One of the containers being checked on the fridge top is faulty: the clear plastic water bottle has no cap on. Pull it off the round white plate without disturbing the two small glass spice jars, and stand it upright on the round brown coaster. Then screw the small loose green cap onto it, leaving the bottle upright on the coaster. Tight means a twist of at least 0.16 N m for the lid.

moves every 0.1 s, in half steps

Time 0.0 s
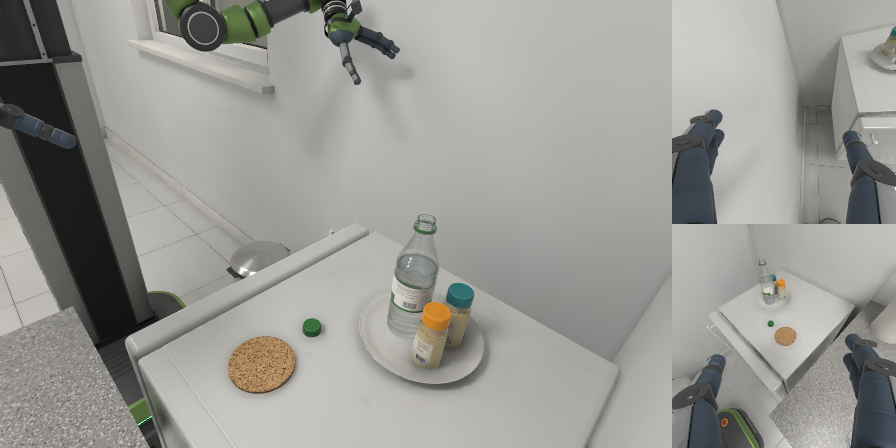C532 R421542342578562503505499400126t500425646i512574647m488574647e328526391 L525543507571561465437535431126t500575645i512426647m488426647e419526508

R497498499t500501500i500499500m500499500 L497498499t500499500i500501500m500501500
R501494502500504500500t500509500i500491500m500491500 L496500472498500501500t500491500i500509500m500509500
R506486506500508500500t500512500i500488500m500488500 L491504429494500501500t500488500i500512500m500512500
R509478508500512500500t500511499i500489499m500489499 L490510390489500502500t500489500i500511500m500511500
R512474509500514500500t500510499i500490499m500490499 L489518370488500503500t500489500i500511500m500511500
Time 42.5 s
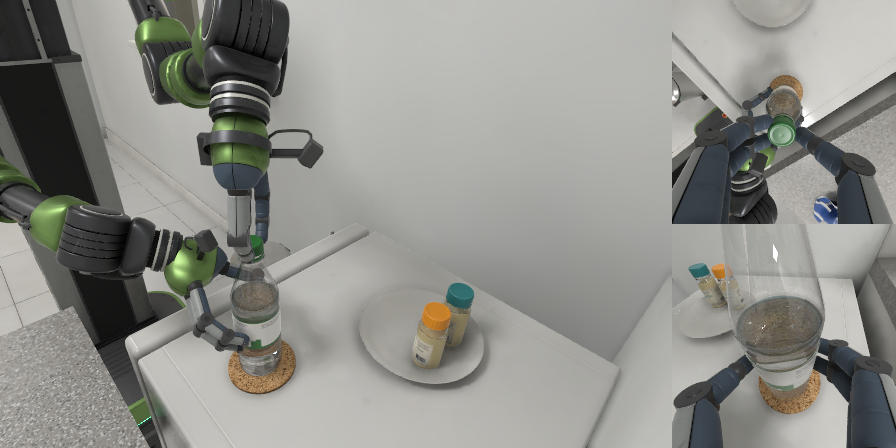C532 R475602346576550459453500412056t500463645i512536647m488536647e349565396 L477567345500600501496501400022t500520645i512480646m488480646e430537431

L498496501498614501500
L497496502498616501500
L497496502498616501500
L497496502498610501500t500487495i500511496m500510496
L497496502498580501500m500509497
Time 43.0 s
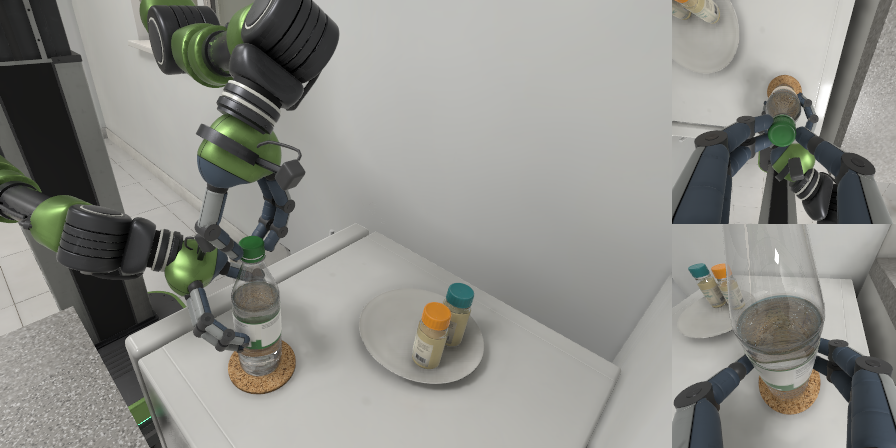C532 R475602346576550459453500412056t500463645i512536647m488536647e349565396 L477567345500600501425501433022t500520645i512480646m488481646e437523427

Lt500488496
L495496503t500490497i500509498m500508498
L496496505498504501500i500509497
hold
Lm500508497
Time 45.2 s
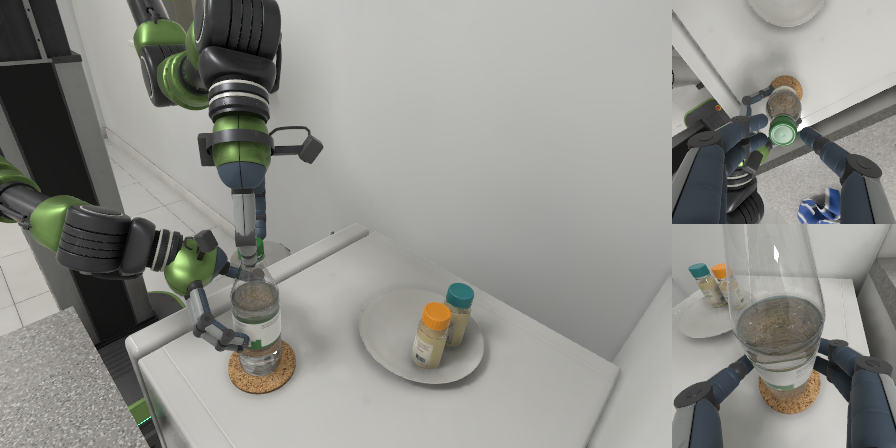C532 R475602346576550459453500412056t500463645i512536647m488536647e349565396 L477567345500600500520500402035t500527646i512474647m488474647e429538431

hold
hold
hold
hold
L497498502500494500500t500495500i500505500m500505500
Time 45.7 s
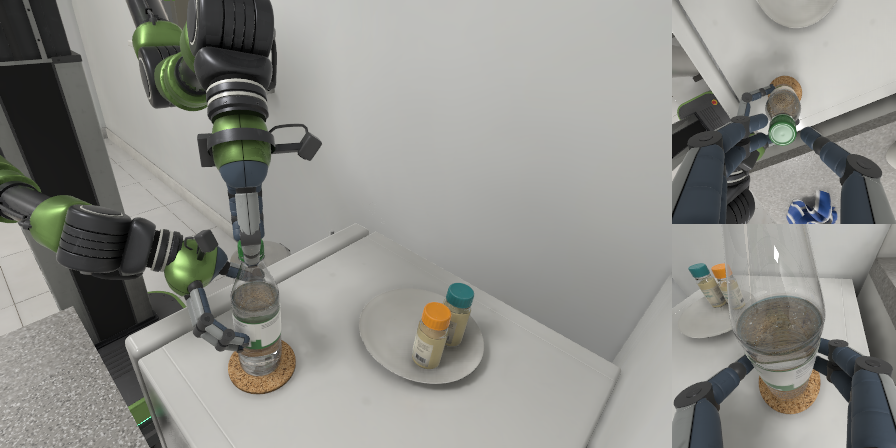C532 R475602346576550459453500412056t500463645i512536647m488536647e349565396 L477567345500600500525500403035t500527646i512474647m488475647e428539431

Rt500516498i500485497m500486497 L498498504500488500500
L499500503500486500500t500495500i500505500m500505500
L498500501500488500500t500499500i500501500m500501500
L498498501500490500500t500494498i500505499m500504499
L497498502500498500500t500487495i500510497m500509497
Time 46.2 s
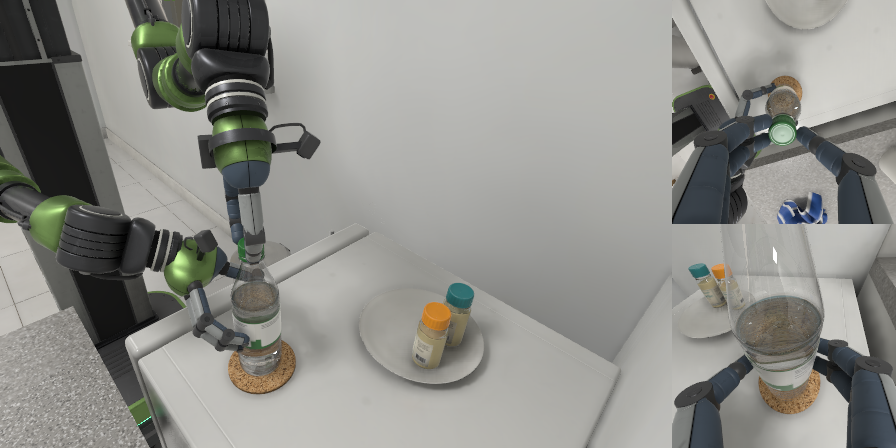C532 R475602346576550459453500412056t500463646i512536647m488535646e349565396 L477567345500600500533500406025t500521645i512479647m488479646e427539431

L497498502500530500500t500483493i500514495m500514495
L497498502500568500500m500512496
L497496502500596500500m500512496
L499496503498610501500t500485495
L498496501498614501500
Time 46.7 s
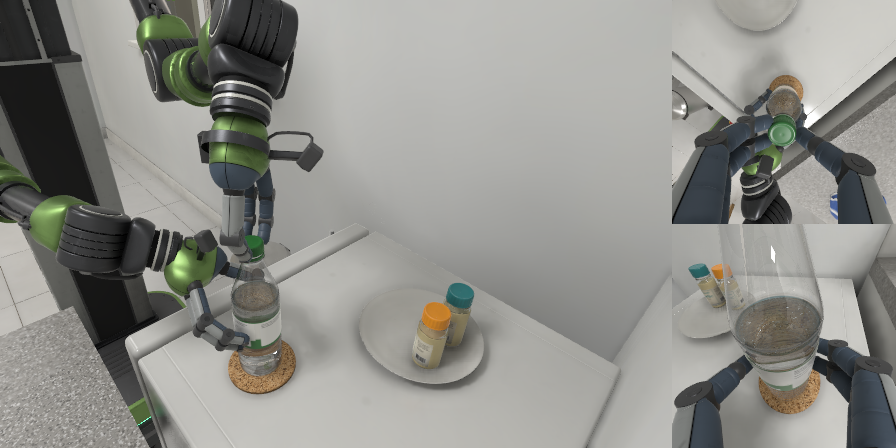C532 R475602346576550459453500412056t500462646i512536646m488535646e349565396 L477567345500600501482501402022t500520644i512480646m488481646e431536431

L498496501498616501500
L497496502498616501500
L497496502497610502500
L495494503497580502500
L495494503498546501500
